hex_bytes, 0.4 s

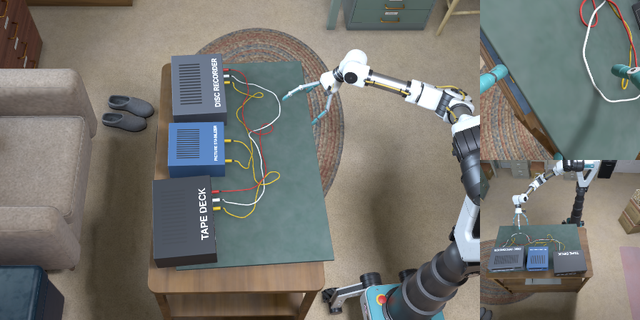R 284 1753 1277, -57 82 -5, -50 -30 81, 166, tips 0 -86 200, 75 43 200, -85 45 197. Base. Camera 1785, 2 86 50, 100 -2 0

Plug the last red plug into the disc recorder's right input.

73B7F37988607737B125D8007F27FD80080080086E7EA803801803806
